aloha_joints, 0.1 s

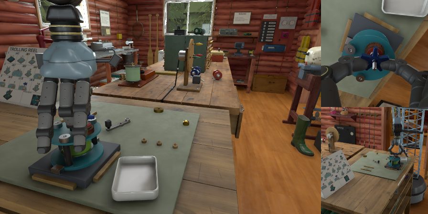R joints 12 75 22 76 -38 36 -83, 825 24 1033, 0 0 -100, -33 94 0, 19, tips 0 -24 157, 30 112 167, 0 19 160, -30 112 167. Torso joints 936. Camera 551 377 1223, 21 -91 -35, -97 -23 1
[0.201, 1.315, 0.379, 1.328, -0.666, 0.624, -1.442, 0.13, 0.000, -0.024, 0.157, 0.030, 0.112, 0.167, 0.000, 0.019, 0.160, -0.030, 0.112, 0.167, 0.936]

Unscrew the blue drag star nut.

[0.234, 1.324, 0.434, 1.337, -0.753, 0.643, -1.693, 0.03, 0.000, -0.015, 0.152, 0.030, 0.104, 0.172, 0.000, 0.004, 0.152, -0.030, 0.104, 0.172, 0.936]
